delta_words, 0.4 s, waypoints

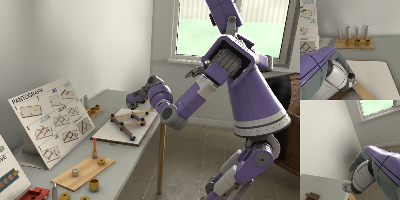R 271 421 1896, -81 58 12, 15 0 99, 19, tips 15 23 124, 15 71 126, 7 44 74, -10 40 66. L -75 527 1506, -7 88 46, 99 0 16, 4, tips 15 -33 124, 16 -61 125, 7 -45 63, -10 -43 56. Base. Camera 1422, 1 30 95, 100 -4 0

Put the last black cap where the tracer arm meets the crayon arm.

R down 1 close 1t500500500i500501499m500499499r500500500 L right 2 down 7 away 5 close 4t502488496i502513495m500500500r500500500 B500500500
